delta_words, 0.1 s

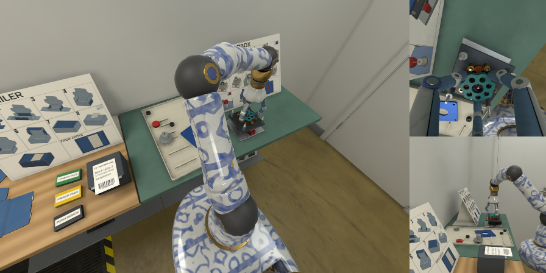R 202 527 534, -1 100 -1, 34 0 -94, 62, tips 0 -31 146, 26 15 147, -49 28 146. Base. Camera 613, 0 80 60, 100 0 0

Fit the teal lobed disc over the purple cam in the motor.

R down 1 tipaway 0 close 15t500505499i495497499m507496500
